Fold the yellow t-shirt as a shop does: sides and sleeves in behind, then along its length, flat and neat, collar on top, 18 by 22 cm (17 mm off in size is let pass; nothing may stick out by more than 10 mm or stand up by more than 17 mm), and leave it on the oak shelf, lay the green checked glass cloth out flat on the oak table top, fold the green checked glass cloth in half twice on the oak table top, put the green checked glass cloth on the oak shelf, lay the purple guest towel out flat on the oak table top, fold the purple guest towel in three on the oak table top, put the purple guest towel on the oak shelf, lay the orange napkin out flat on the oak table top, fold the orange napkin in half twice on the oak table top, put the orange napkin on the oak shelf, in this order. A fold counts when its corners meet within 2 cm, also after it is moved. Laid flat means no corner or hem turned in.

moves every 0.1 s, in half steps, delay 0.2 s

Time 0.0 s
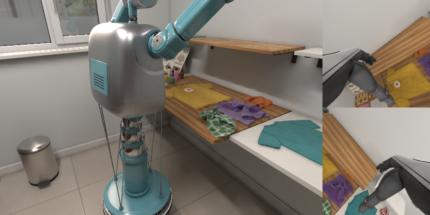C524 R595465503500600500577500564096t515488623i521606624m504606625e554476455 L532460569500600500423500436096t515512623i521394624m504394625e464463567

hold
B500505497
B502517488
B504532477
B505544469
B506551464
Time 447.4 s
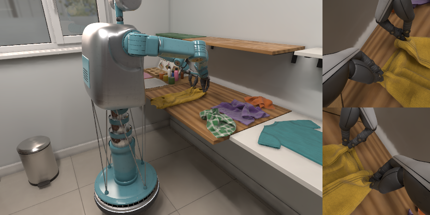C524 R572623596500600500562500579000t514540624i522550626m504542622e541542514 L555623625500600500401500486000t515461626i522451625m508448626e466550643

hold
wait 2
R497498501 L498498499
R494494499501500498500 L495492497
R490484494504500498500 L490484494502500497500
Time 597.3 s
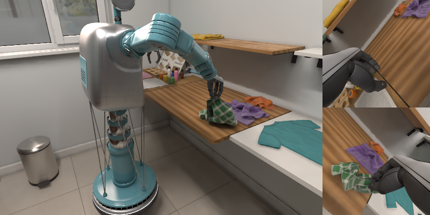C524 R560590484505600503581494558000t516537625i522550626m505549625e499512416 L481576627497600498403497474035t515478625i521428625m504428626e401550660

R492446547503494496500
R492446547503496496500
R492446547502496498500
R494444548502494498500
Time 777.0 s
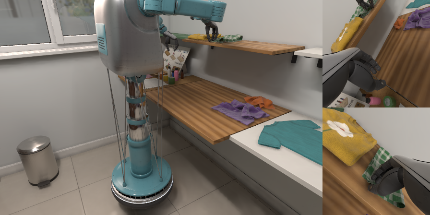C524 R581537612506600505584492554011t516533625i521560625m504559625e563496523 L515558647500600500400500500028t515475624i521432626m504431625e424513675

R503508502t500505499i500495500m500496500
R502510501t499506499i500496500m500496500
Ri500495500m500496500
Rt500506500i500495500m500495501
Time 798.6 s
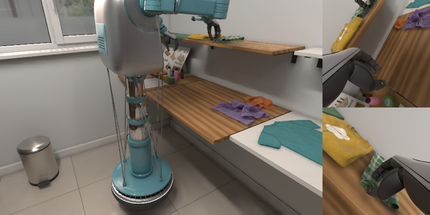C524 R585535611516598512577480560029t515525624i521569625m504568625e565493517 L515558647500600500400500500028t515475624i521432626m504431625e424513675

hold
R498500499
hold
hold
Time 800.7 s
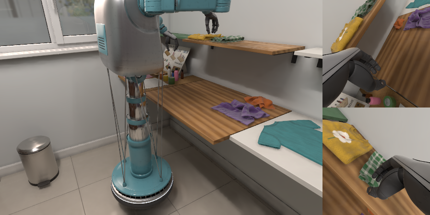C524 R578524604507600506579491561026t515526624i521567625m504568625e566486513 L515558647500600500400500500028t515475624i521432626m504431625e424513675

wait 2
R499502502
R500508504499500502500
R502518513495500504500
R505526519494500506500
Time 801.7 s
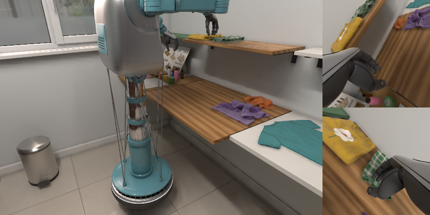C524 R579528607503600502579497561026t515526624i521567625m504568625e565487518 L515558647500600500400500500028t515475624i521432626m504431625e424513675

R503524502
R503520499
R504518498
R502516497
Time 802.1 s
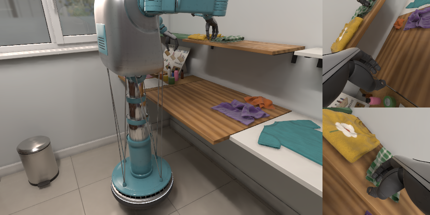C524 R579534609500600500579500561026t515526624i521567625m504568625e564490520 L515558647500600500400500500028t515475624i521432626m504431625e424513675

R501512498
Ri500500501
Ri500501501
Rm500500501
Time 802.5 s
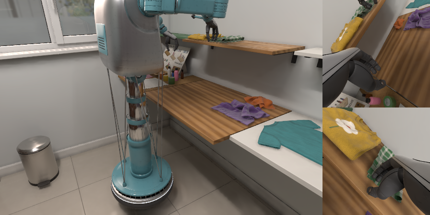C524 R580537609500600501579499561026t515526624i521567625m504567625e564492520 L515558647500600500400500500028t515475624i521432626m504431625e424513675

R501508498
hold
R501506498
R501502498i500502501
R501496498
R501486498i500502500
R501476498i500502500
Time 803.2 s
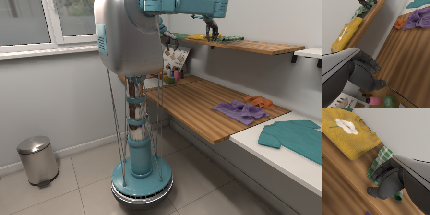C524 R580537609500600500579499561025t515526624i521567626m504567625e564492520 L515558647500600500400500500028t515475624i521432626m504431625e424513675

R507470492i500500499e503476490
R514470483e505476482
R524472474
R529476468
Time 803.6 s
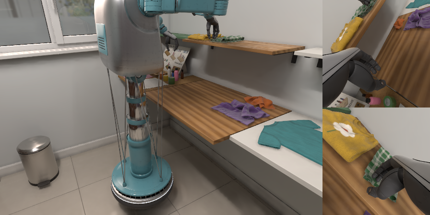C524 R581532607500600500579500561026t515526624i521568625m504567626e564489519 L515558647500600500400500500028t515475624i521432626m504431625e424513675

R531482465
R531492465
R532504463
R532514463
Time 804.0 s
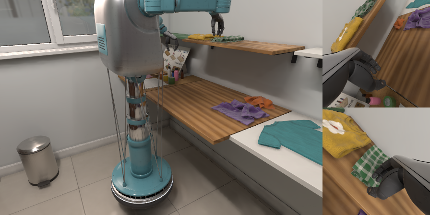C524 R587527601500600500579500561026t515526624i521568625m504567626e566487513 L516558647500600500400500500028t515475624i521432626m504431625e424513675

R527518469
R522518478
R511520488
R506520494
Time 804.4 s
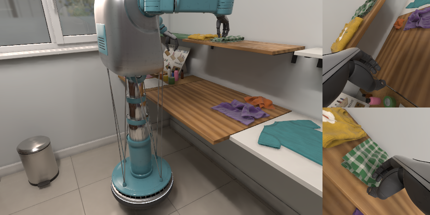C524 R593530594500600500579500561026t515526624i521568625m504567626e567488506 L516558647500600500400500500028t515475624i521432626m504431625e424513675

R502520497
R502518497
R502518497
R502518497
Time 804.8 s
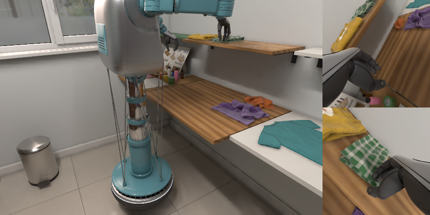C524 R595534592500600500579500561026t515526624i521568625m504567626e567490504 L515558647500600500400500500028t515475624i521432626m504431625e424513675

R501514498
R500510500
hold
Ri500500501m500501500
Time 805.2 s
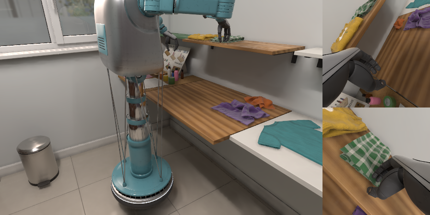C524 R595537592500600500579499561026t515526624i521567625m504567625e567492503 L515558647500600500400500500028t515475624i521432626m504431625e424513675

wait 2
R499508497
R499506497
R501504498i500501500
R501498498
R500490500
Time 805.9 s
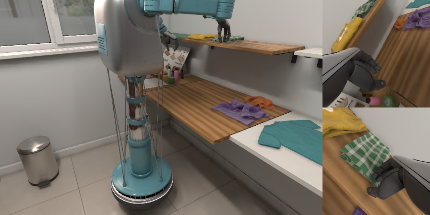C524 R595537592501600501579499561026t515526624i521567626m504567625e567492503 L515558647500600500400500500028t515475624i521432626m504431625e424513675

R498482499
R498474499e501478498
R497470498e501478498
R489470496
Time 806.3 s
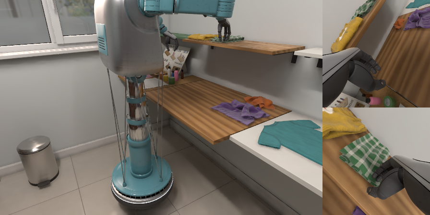C524 R595534591500600500579500561026t515526624i521568626m504568625e567491503 L516558647500600500400500500028t515475624i521432626m504431625e424513675

R479472493501500498500
R471472490502500497500
R464472486502500497500
R460474486502500497500
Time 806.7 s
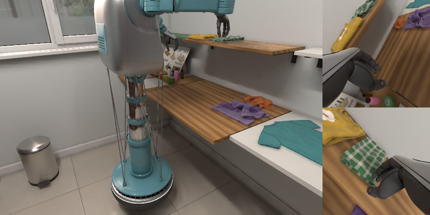C524 R592528590501600501579499561026t515526624i521568626m504568625e567488502 L516558647500600500400500500028t515475624i521432626m504431625e424513675

R462476485502500497500
R467480488
R475486491503500499500
R484490496
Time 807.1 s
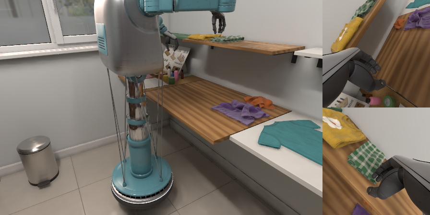C524 R584522587504600503579495561026t515526624i521568626m504568625e567486498 L515558647500600500400500500028t515475624i521432626m504431625e424513675

R492496498500500500500
hold
R500500500
hold
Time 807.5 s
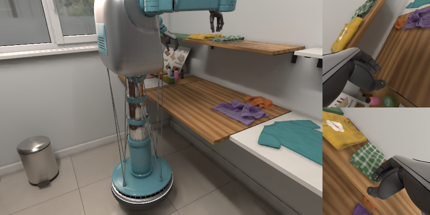C524 R581521586504600503579494561026t515526624i521568626m504568625e567485497 L515558647500600500400500500028t515475624i521432626m504431625e424513675

hold
B499498500
B495490500
B490480500
B485470500
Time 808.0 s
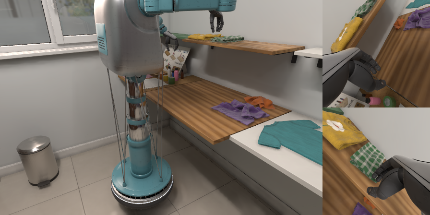C524 R581521586504600503579495561026t515526624i521568626m504568625e567485497 L516558646500600500400500500028t515475624i521432626m504431625e424513675

B481461500
B478453501
B475447501
B473444501
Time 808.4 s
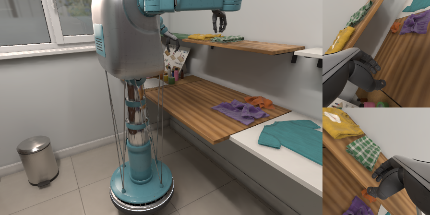C524 R582521570504600503579495561026t515526624i521568626m504568625e568485483 L516558630500600500400500500028t515475624i521432626m504431625e425513661

B472443500
B472443500
R499500502 B474445501
B476449501
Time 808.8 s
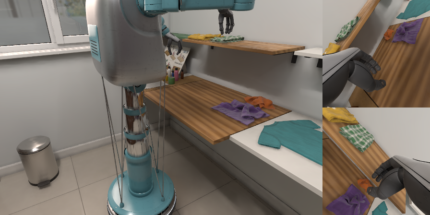C524 R584521542504600503579495561026t515526624i521568626m504568625e570485456 L518558602500600500400500500028t515475624i521432626m504431625e426513634

B478455500
B481462500
B486471500
B491481500
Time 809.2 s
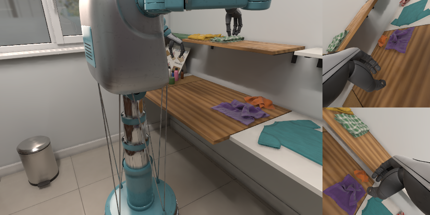C524 R585521517504600503579495561026t515526624i521568626m504568625e571485431 L520558577500600500400500500028t515475624i521432626m504431625e428513609

B496491500
hold
hold
hold
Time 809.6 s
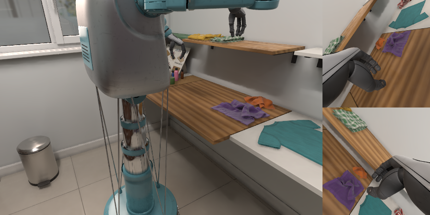C524 R586521509504600504579495561026t515526624i521568626m504568625e572485420 L521558569500600500400500500028t515475624i521432626m504431625e429513598

hold
hold
hold
hold
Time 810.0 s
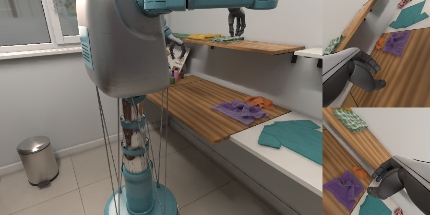C524 R586521510504600503579495561026t515526624i521568626m504568625e572485421 L520558570500600500400500500028t515475624i521432626m504431625e429513598

R500502500 L500502500
R500508500e501522503 L500508500e501512498
R500520500e501548505 L500520500e501528498
R500534500e502564508 L500534500e501542498
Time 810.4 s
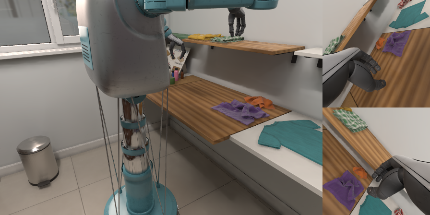C524 R586521510504600503579495561026t515526624i521568626m504568625e572485421 L520558570500600500400500500028t515475624i521432626m504431625e429513598

R502544501e503572506 L500544500e501550498
R502554501e503576506 L500552500e501554498
R500558500e503578506 L500556500e501556498
R500554500e503572506 L502552501500500500500e501554498
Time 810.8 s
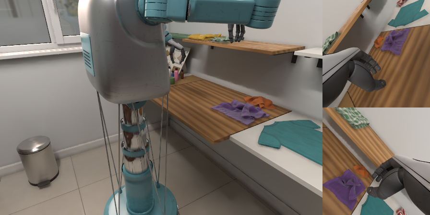C524 R586529510504600503579495561026t515526624i521568626m504568625e573497422 L520566570500600500400500500028t515475624i521432626m504431625e429521598

R500544500e503560506 L500544500e502548501
R500542500e505558507 L500542500e502546501
R500544500e505560507 L500544500e502546501
R500544500e505560507 L500544500e502546501
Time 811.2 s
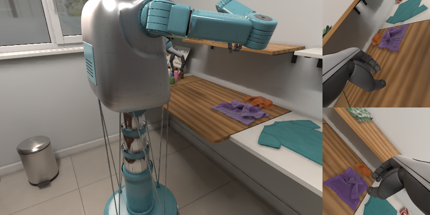C524 R586540510504600503579495561026t515526624i521568626m504568625e573513423 L521577570500600500400500500028t515475624i521432626m504431625e429533598

R500542500e505558507 L500542500e501546503
R500542500e507558508 L500540500e501546503
R500542500e506558510 L500542500e502546504
R500544500e506560510 L500544500e501546503
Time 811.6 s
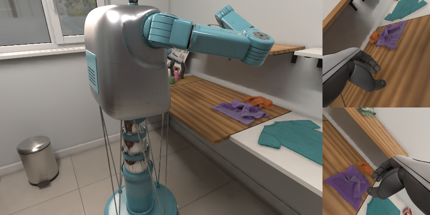C524 R586550510504600503579495561026t515526624i521568626m504568625e574525424 L521587570500600500400500500028t515475624i521432626m504431625e429543598

R500544500e506562510 L500544500e501546503
R500542500e505562512 L500542500e501546503
R498536499e505560515 L500536500e502544504
R497526501e505552515 L500526500e502538504
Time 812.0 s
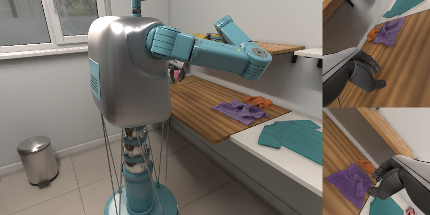C524 R586559510504600503579495561026t515526624i521568626m504568625e576539426 L520596570500600500400500500028t515475624i521432626m504431625e429553599

R500512500e502536513 L500512500e502524501
Re499516511
hold
hold
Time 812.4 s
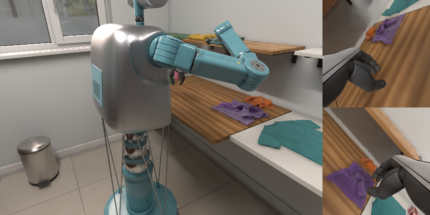C524 R586563510504600503579495561026t515526624i521568626m504568625e576549429 L521600570500600500400500500028t515475624i521432626m504431625e430560600

hold
R502508497t500498500i500502500m500502500 L506504497500498500500i500499500
R507518492 L517504491500496500500
R515538486499502502500 L539506483500490500500
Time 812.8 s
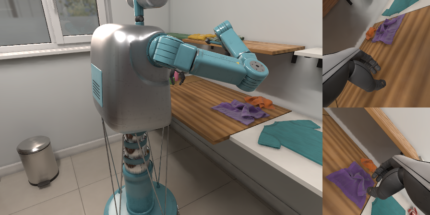C524 R586563510504600503579495561026t515526624i521568626m504568625e576550429 L521600570500600500400500500028t515475624i521432626m504431625e430561599

R525554480498504503500 L558510475500486500500
R532568472 L573512468500482500500
R533576470499502502500 L582512466501480498500
R534578469498504503500 L584512463501478498500
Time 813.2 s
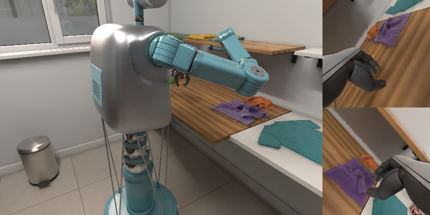C524 R590572507503600502580496560030t515524624i521569626m504569625e575553425 L530602566500600500400500492029t515475624i521431626m504431625e439568597

R536578470498504503500 L583514464500478500500
R535580471498504503500 L581518463500480500500
R531582474499504502500 L579524462501482498500
R528580479498504499500 L575534465501482498500
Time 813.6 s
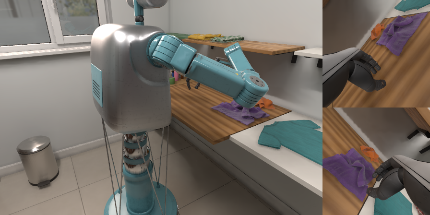C524 R597589500501600501581499558030t515524624i521570626m504570625e572560416 L548605558500600499403499476029t515475624i521431626m504431625e460578587

R525580484500504500500e486520485 L571542465501484498500
R525582489500504500500e486520492 L568548465500486500500
R524582491500506500500e485522498 L567550464500488500500
R520574493 L560548468501488498500
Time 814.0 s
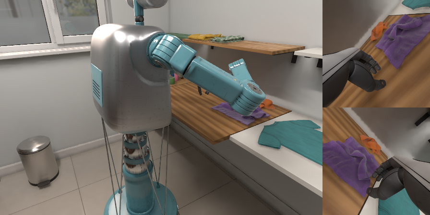C524 R603606496500600500583500556030t515524624i521570626m504570625e568565411 L564612550500600500407500464029t515475624i521431626m504431625e476582575

R517564494500504500500 L551544471501490498500
R512546495 L536530481501492498500
R506526497 L519518490
R503510499 L507508495
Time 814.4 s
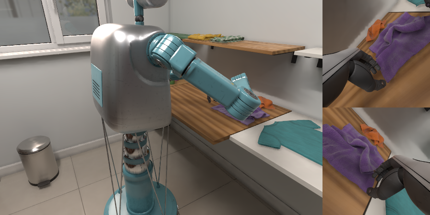C524 R607621494499600500585501553030t515524624i521570626m504570625e565569411 L576622544499600500410500456029t515475624i521431626m504431625e486583564

L503502499498500499500
R500500500
hold
hold
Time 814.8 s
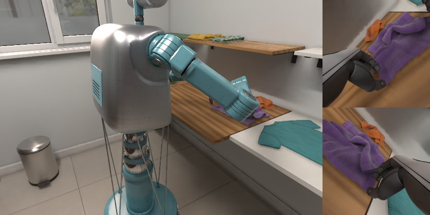C524 R608624494500600500585500553030t515524624i521570626m504570625e564571411 L578623543500600500411500455029t515475624i521431626m504431625e488582561

hold
hold
R502498501 L499502502
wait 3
R500504500501500498500 L502502501
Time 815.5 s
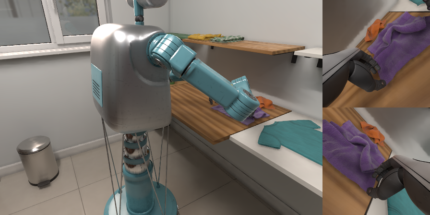C524 R608623494500600500585500553030t515524624i521570626m504570625e564570412 L578623543500600500411500455029t515475624i521431626m504431625e488583561

R502508501 L503506499501500498500
R502516501502500497500 L501516498502500497500
R503524502503500495500 L501524498503500495500
R502530501503500495500 L501530498503500495500
R502530501503500495500 L503530499503500495500
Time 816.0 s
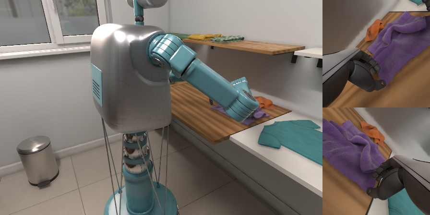C524 R608625494501600501585499553030t515524624i521570626m504570625e564571411 L578625543501600501411502455029t515475624i521431626m504431625e488583560

R502526501 L503526499
R502522501 L500520500
R501512503 L500514500
R500506500
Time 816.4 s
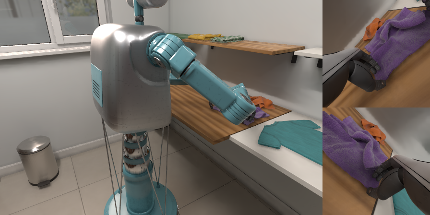C524 R609631495504600502585495553030t515524624i521570626m504570625e562574412 L579631543505600502411505455029t515475624i521431626m504431625e486585559

hold
Lt500501500
Lm499499500
Rt500500501
R500504500t500502501i500497500m500498501 Lt500498500i500503500m500503500
R502504501t500504500i500495500m500496500 L502504501t500495500i500505500m500505500
R503504502t500506500i500494500m500495500 L503504502i500505500
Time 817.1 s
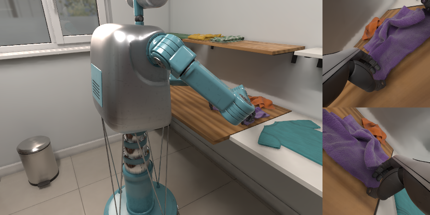C524 R609632495505600503585495553030t515524624i521569626m504569625e561575412 L579632543505600503411506455029t515476624i521431625m504431625e486585559

R505506503t500506500i500494500m500495500 L505504503t500496500i500506500m500505500e506496506
R505504503t500505500i500494500m500495500 L505504503t500496500i500506500m500505500e506494506
R505504503t500505500i500494500m500495500 L505504503t500496500i500506500m500505500
R505504503t500506500i500493500m500495500 L505504503t500496500i500506499m500505500
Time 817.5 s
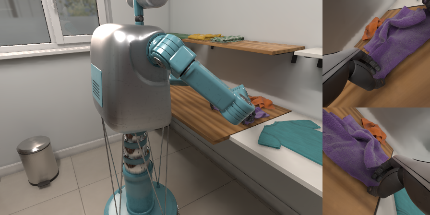C524 R610632495505600503585495553021t515528625i521564626m504565625e562575413 L580632543505600503411506455020t515471624i521436626m504436625e487585559

R505504503t500506500i500493500m500495500 L503504502t500496500i500506499m500505500
R505506503t500506499i500493499m500495500 L503504502t500496500i500506500m500504500
R505506503t500506500i500492499m500495500 L505504503t500496500m500505500
R503506502t500506500i500493499m500495500 L505504503t500496500i500505500m500504500
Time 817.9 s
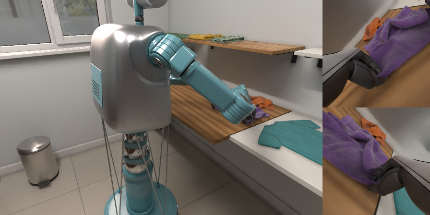C524 R611632496505600503585494553008t515535625i521557626m504558625e562575414 L581632544505600503411506455009t515467624i521442625m504442625e488584559

Rt500502499i500493498m500495500 Lt500495500i500506499m500504500
R502506501i500497499m500495500 Lt500494500i500506499m500505500
Rm500494499 L500506500t500498499i500505499
Rt500505499m500499500 Li500501499m500505500
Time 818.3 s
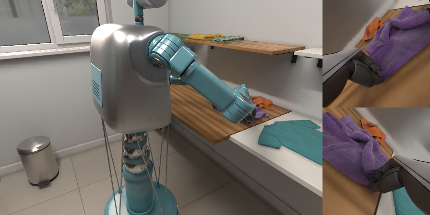C524 R612632497505600503585494553002t515535626i521552626m504553626e562575415 L582632545505600503411506455002t515465625i521447626m504447625e489583559

Rt501520494i499489496m500496497 Lt501487496i499507497m500503498
Rt503533486i498481491m501492495 Lt503471490i498516493m501506496
Rt505542479i497474486m501488493 Lt505459481i497523488m501510493
Rt505541478 Lt506457478i497525486m501512493
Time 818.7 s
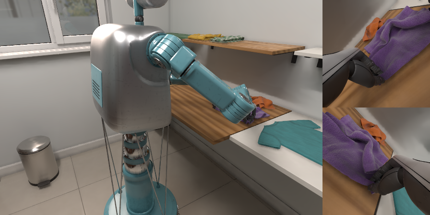C524 R612632497505600503585495553001t515534625i522551626m504551625e562575415 L582632545505600502411506455001t515466625i521451625m504451626e489583559

hold
Rm501488493
Ri497474486
hold
